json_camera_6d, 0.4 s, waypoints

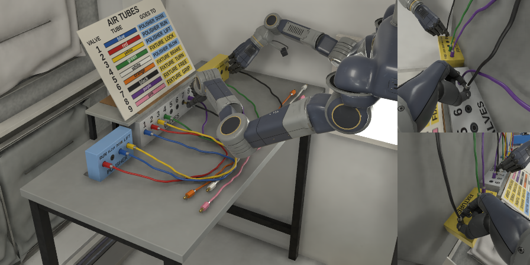R 131 -247 2104, -54 33 77, -44 67 -60, 1, tips 16 35 124, 19 58 126, 6 45 62, -10 43 56, -22 42 50. L -24 -101 1867, -58 47 67, -49 45 -74, 2, tips 15 -35 124, 16 -58 126, 7 -45 62, -10 -43 56, -22 -42 51. Base. Camera 933, -1 -86 -52
{"right": {"position": [0.131, -0.247, 2.104], "rotation": [0.712, 0.667, 0.217, -0.445, 0.669, -0.595], "gripper": 0.001, "thumb": [0.016, 0.035, 0.124], "index": [0.019, 0.058, 0.126], "middle": [0.006, 0.045, 0.062], "ring": [-0.010, 0.043, 0.056], "little": [-0.022, 0.042, 0.050]}, "left": {"position": [-0.024, -0.101, 1.867], "rotation": [0.652, 0.758, 0.033, -0.491, 0.455, -0.743], "gripper": 0.002, "thumb": [0.015, -0.035, 0.124], "index": [0.016, -0.058, 0.126], "middle": [0.007, -0.045, 0.062], "ring": [-0.010, -0.043, 0.056], "little": [-0.022, -0.042, 0.051]}, "base": [0.000, 0.000, 0.000]}

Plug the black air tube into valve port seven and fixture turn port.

{"right": {"position": [0.131, -0.247, 2.103], "rotation": [0.713, 0.666, 0.217, -0.444, 0.669, -0.596], "gripper": 0.000, "thumb": [0.017, 0.048, 0.120], "index": [0.019, 0.043, 0.121], "middle": [0.006, 0.045, 0.063], "ring": [-0.011, 0.043, 0.055], "little": [-0.021, 0.042, 0.050]}, "left": {"position": [-0.030, -0.103, 1.871], "rotation": [0.652, 0.758, 0.032, -0.493, 0.455, -0.742], "gripper": 0.000, "thumb": [0.017, -0.049, 0.120], "index": [0.018, -0.043, 0.121], "middle": [0.007, -0.045, 0.062], "ring": [-0.010, -0.044, 0.055], "little": [-0.021, -0.042, 0.051]}, "base": [0.000, 0.000, 0.000]}
